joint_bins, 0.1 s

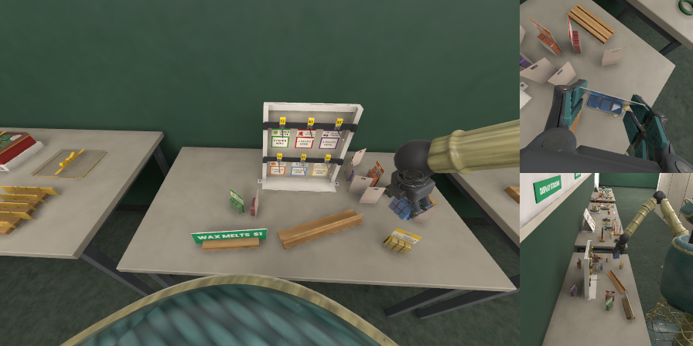R joints 139 19 35 123 -91 -56 125, 675 -137 201, 38 -29 -88, -60 -80 1, 72. Torso joints 556. Base. Head 33 45. Camera 118 44 687, 59 39 -71, 55 -84 0

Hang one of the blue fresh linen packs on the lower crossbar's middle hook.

126 123 133 132 122 130 128 157 128 128 128 128 128 128
